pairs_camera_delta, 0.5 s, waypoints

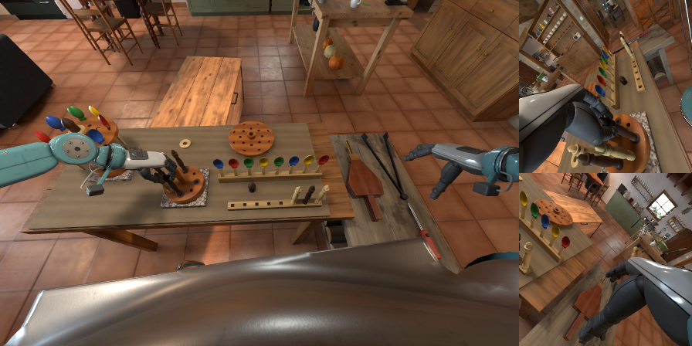R 432 6 484, 0 52 85, -13 -84 52, 96, tips 15 -12 123, 21 106 124, 4 106 125. L -293 17 569, 3 53 85, -86 44 -24, 11, tips 16 -33 124, 21 -61 125, 4 -58 126. Base. Camera 682, 0 -52 -85

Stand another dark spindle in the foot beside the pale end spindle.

R: position x=+0 y=+0 z=+0 | L: position x=+0 y=+7 z=+12 rotation rx=+0.1 ry=+0.0 rz=+0.0 grip=-11 thumb thumb_x=+0 thumb_y=-6 thumb_z=-1 index index_x=+0 index_y=+4 index_z=-2 middle middle_x=+0 middle_y=+2 middle_z=-1
